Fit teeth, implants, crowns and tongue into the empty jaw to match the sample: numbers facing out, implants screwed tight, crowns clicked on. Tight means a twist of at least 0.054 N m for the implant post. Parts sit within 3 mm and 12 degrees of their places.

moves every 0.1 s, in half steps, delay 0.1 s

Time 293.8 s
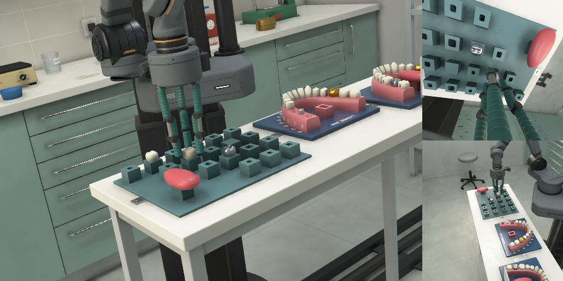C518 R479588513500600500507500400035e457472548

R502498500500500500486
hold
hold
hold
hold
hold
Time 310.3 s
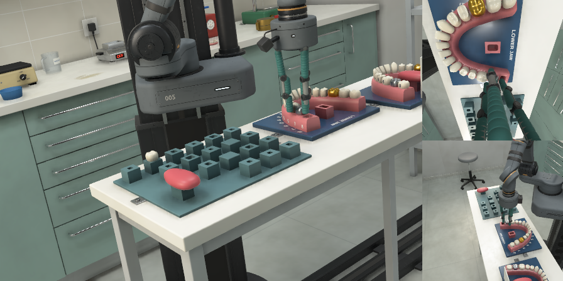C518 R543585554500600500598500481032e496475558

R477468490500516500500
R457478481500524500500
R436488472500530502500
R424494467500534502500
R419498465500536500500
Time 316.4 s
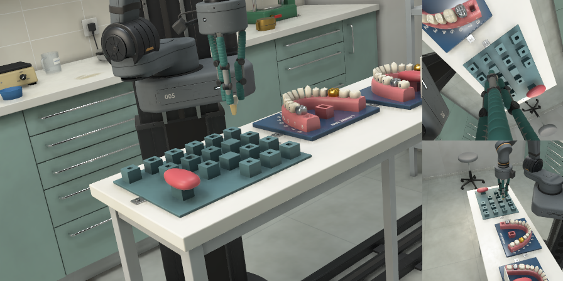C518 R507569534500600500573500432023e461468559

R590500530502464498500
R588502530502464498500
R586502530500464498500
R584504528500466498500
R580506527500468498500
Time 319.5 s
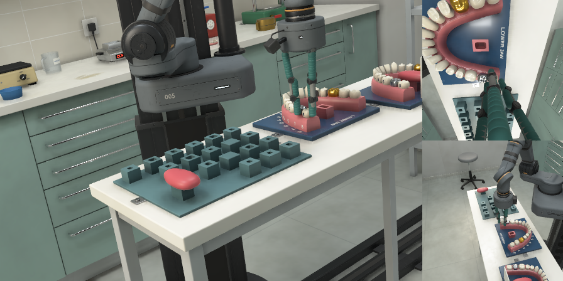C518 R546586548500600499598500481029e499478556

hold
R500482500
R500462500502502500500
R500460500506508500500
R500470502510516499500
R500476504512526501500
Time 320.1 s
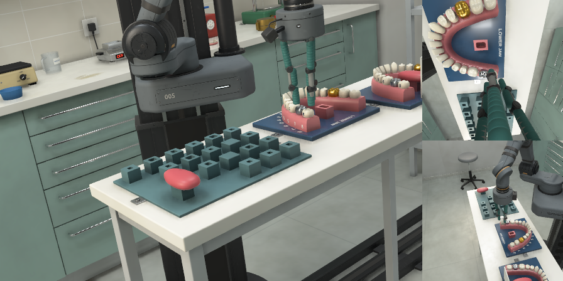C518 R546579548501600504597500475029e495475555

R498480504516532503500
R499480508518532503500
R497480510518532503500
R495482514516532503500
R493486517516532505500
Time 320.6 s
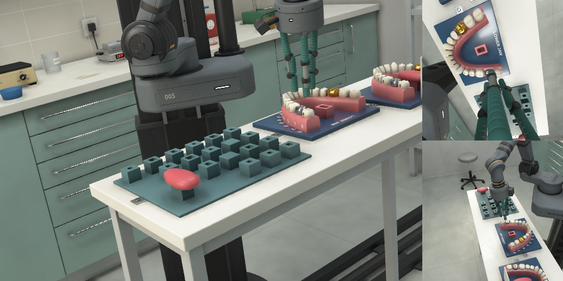C518 R545573550501598518586508450029e494475552

R491492519519532507500
R491496521519532507500
R490498523519532509500
R490498525519532509500
R490498523519530511500
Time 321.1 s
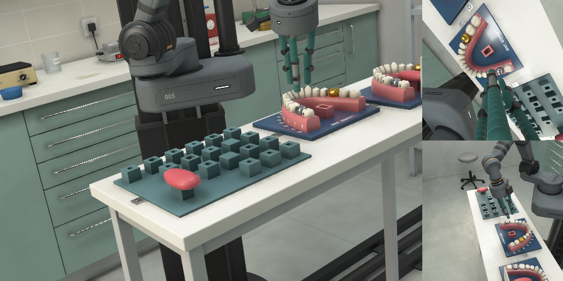C518 R542572557503594535564525427029e492475550

R490500523519530511500
R490500523519530513500
R490498523519530513500
R490498523517528515500
R490500523517528515500
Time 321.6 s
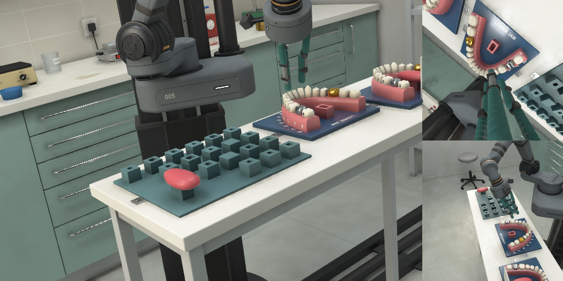C518 R540571562504587548540543419029e491476548

R492502523519528515500
R491502521519528517500
R491506519519526519500
R493512515519526519500
R497518508519524519500
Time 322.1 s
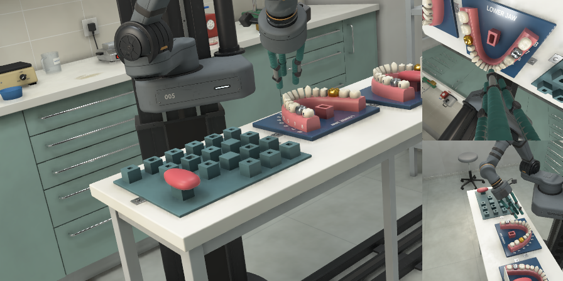C518 R537573568505578562511561422029e492478544

R498520504517522519500
R500518502511514511500e511520483
R500516502e502516494
R498510500
R500506500
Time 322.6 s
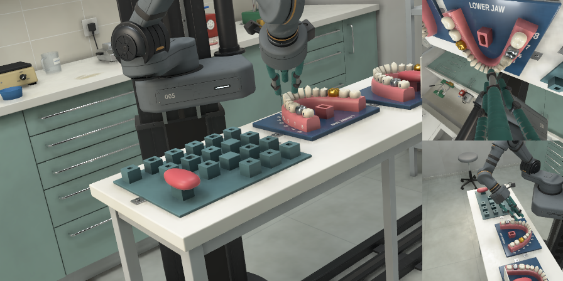C518 R537577569506572569494570428029e496483539

hold
R500502500
hold
hold
hold
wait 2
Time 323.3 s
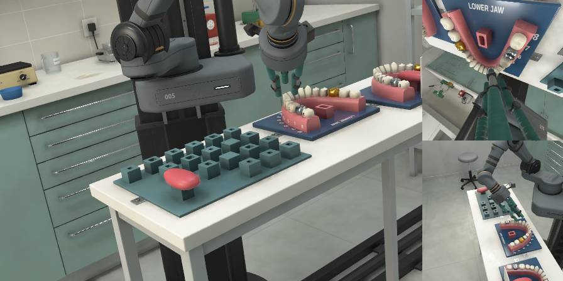C518 R537578569506572569494569428029e496484539

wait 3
R500514504500502500500
R501526508500504500500
R501526508
R503520508
R501516510
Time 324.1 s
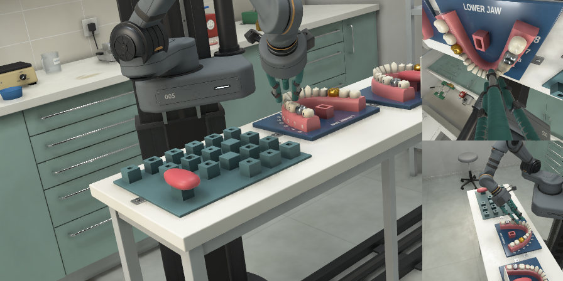C518 R537583570507572569493569428029e498486539

R501512510
hold
hold
hold
R500500500500500500491
hold
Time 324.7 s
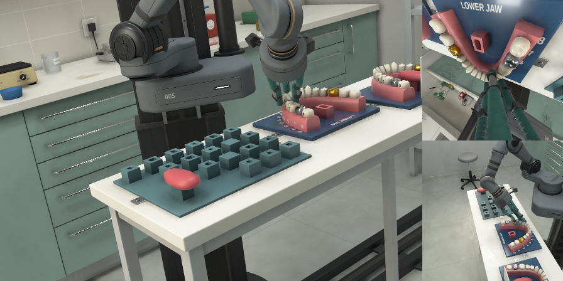C518 R538585572507572569493569428029e499487539

hold
hold
hold
hold
R500500500500498500500
R500500500500492500500
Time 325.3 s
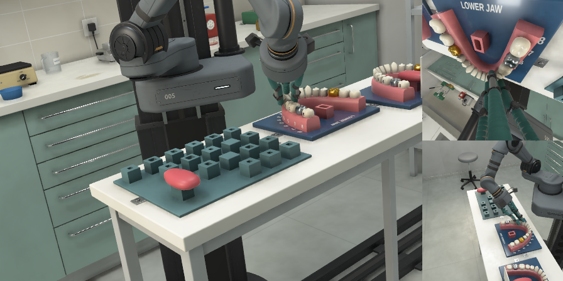C518 R538585572507572569493569428023e499487539

R500500500500486500500
R500500500500480500500
R500500500500478500500
R500500500500480500500
R500500500500486500500
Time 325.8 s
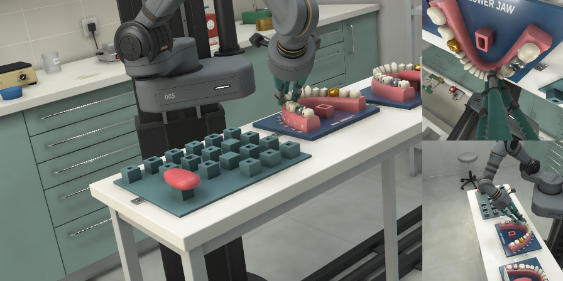C518 R538585572496572569505569428023e504488539

hold
hold
R500500500500500500507
hold
hold
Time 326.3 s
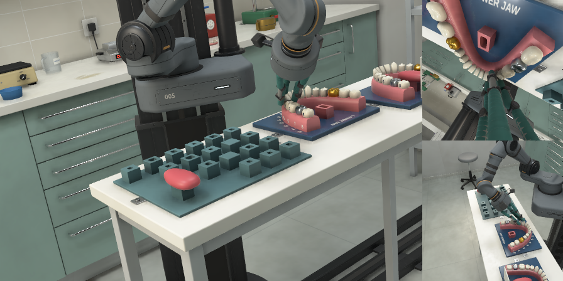C518 R538585572493572569508569428027e506489539

hold
hold
hold
R501486490
R501470480
R502468478
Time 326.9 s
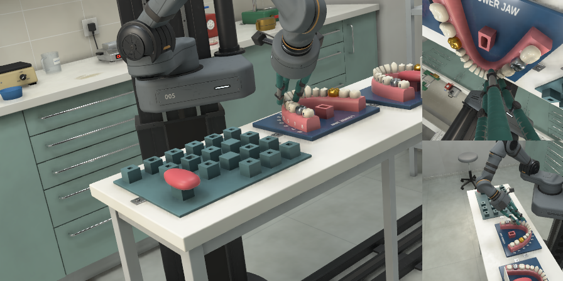C518 R538581570493572569508569428030e505487538

R503474484
R501484492
hold
hold
hold
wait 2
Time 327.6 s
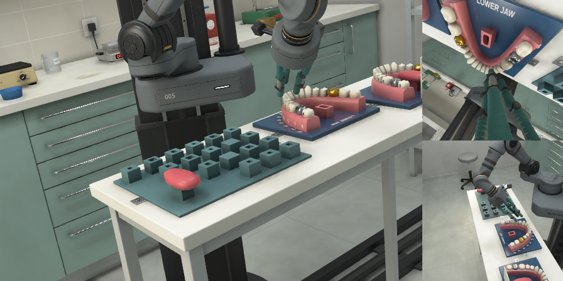C518 R538578567493572569508569428030e504486538

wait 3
R500482500
R500464498
R496464494498500500500
R489476487496500500504
R476488468492500501500
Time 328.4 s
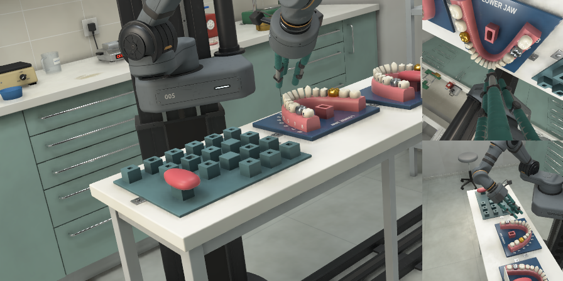C518 R537571566493573568508568427030e501483539

R462494446488498499507
R451498427484498497500
R442502416482500497505
R438502412480500499500
R438502410478498499506
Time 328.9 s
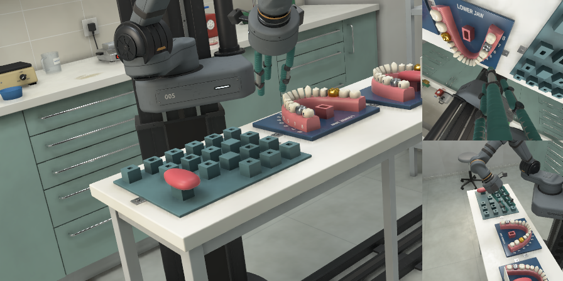C518 R525570549495582557509557419042e491480538

R440502410478498498500
R440502412478498498506
R438502410478498499500
R440502410478498499505
R440502410478498498500
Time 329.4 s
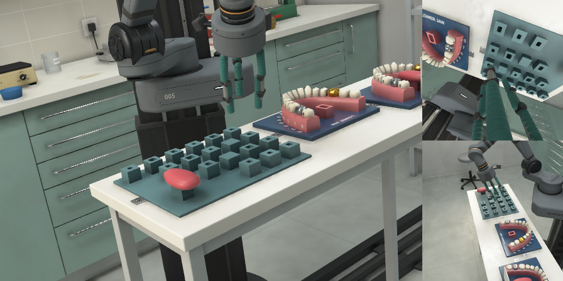C518 R508571524496592539511539409053e478477536

R440502412478498498505
R440502412478500499500
R442502412478500499506
R440502412478498498500
R440504412478498498504
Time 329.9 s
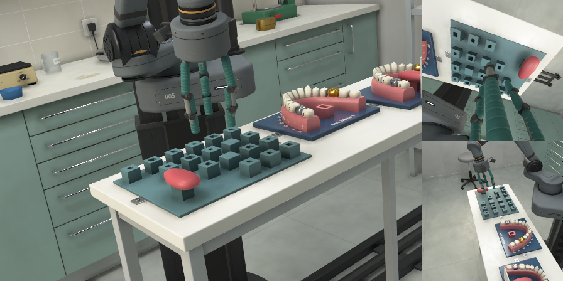C518 R490571497498598518513518402065e466477533

R446506419480500499500
R455510431482500499500
R471516452486500499500
R482522473488500499504
R493530490490500499500
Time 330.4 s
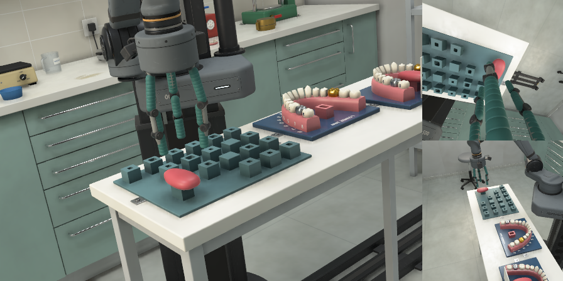C518 R479575481500600504513504401071e461479530

R500534498492500499500
R502530500494500500500
R502520500
R500512500
R498506500
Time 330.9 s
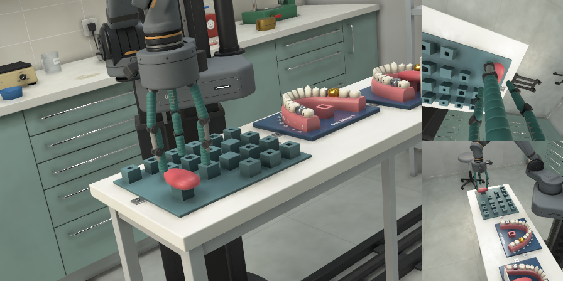C518 R479581481500600500513500401072e461479530

hold
R500502500
hold
hold
hold
R498520500500498500500e496512494
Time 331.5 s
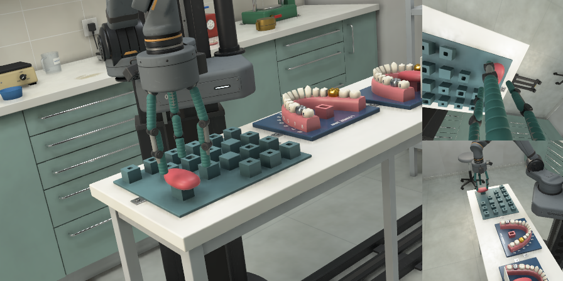C518 R479582481500600500513500401072e461480529

R498538498
R498538500
R500528500
R500514500
R500504500
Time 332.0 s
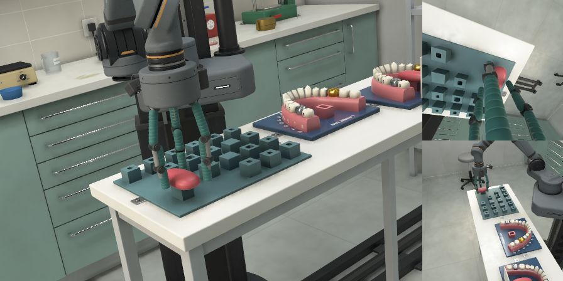C518 R478589480500600500514500401072e461483526

hold
hold
R500500500500500500483
hold
hold
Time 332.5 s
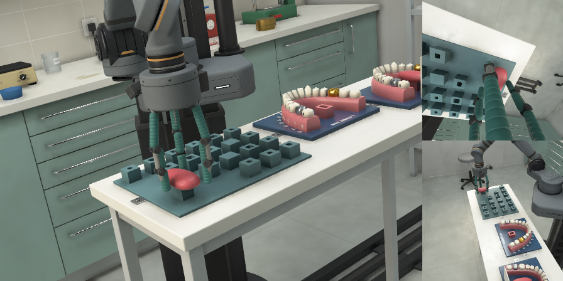C518 R478590480500600500514500401068e461483526

hold
hold
hold
R502496500
R502478498
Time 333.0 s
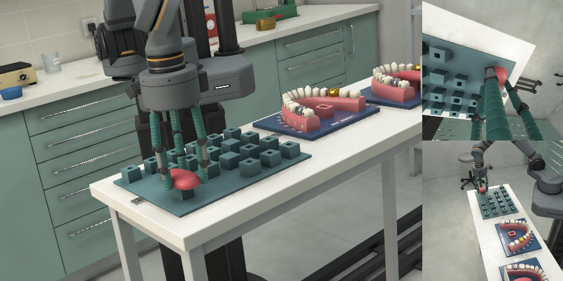C518 R478590481500600500514500401058e461483526

R502456500
R502438504
R509434509
R524444524
R541462543
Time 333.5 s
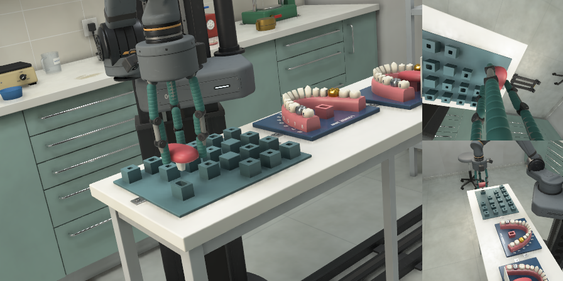C518 R480576482500600499514499401058e460479531

R558482562
R571494573
R573498575
R573500577
R574500579
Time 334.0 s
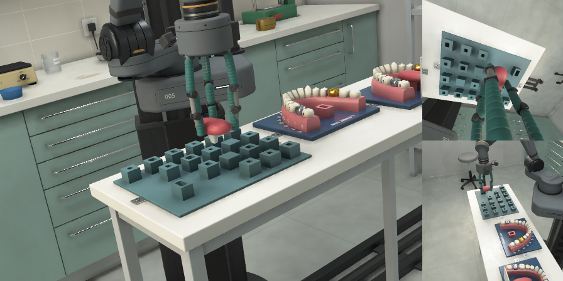C518 R499573502500600499514499401058e467473544

R576500579
R575500577500500498500
R573500575
R573500577
R575500577
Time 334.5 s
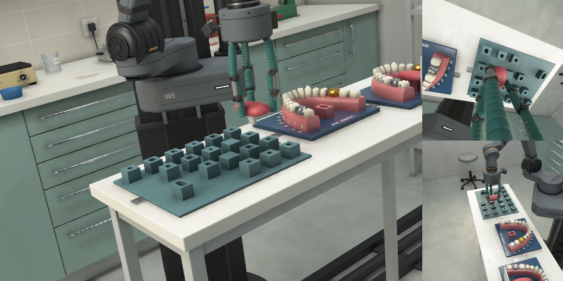C518 R520573524500600499513499401058e475471551

R575500577
R573500577
R573498577
R575498577
R573502577500500500500e555514518
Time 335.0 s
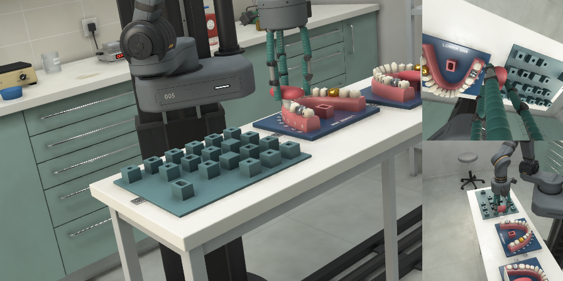C518 R538572543500600499513499401058e486471555

R575502577e558516524
R571502573e558518524
R565504566e554516522
R550506553e541514519
R535508536e529506512
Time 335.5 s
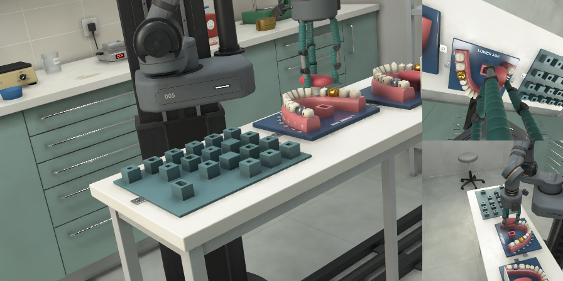C518 R558574564500600499513499401058e504476562

R517512517e517504507
R504514504
R500510500
hold
R500502500
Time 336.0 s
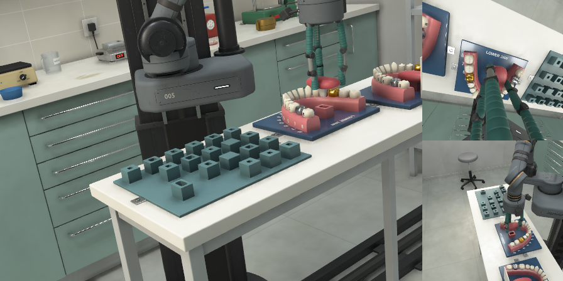C518 R560576566500600499513499401058e507477563

hold
hold
hold
R500520500
R500540500
R500542500
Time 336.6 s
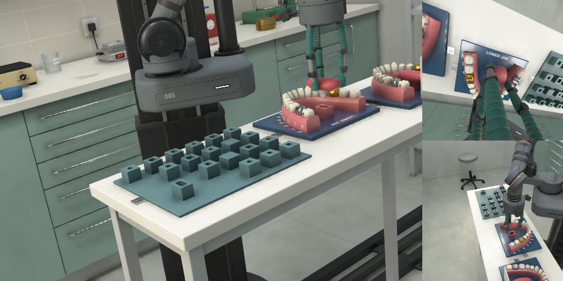C518 R560578566500600499513499401058e508478563

R498534500
R498528500
R500524500
R500514500
hold
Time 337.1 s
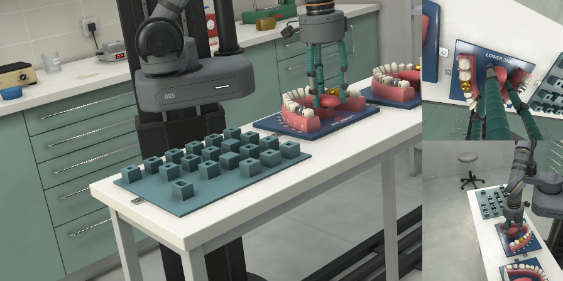C518 R560588566500600499513499401058e511482564

hold
R500500500500500500511
R500500500
hold
hold
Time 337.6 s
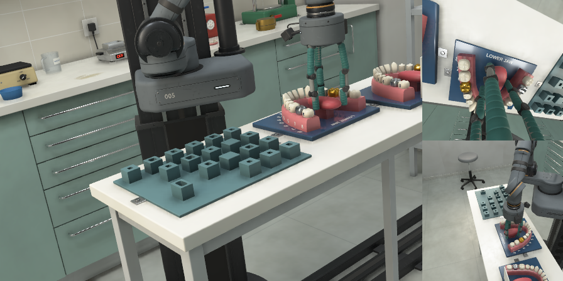C518 R560588566500600499513499401069e511481564

hold
hold
R500482500
R500462500500500500504
R500440500
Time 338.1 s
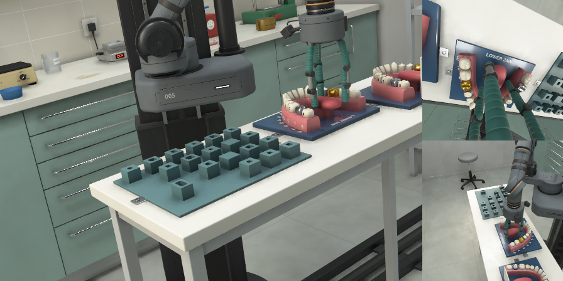C518 R560585566500600499513499401069e511481564

R500426500500502500512
R496416504
R491416509500500502509
R481428517
R474446524500500502505
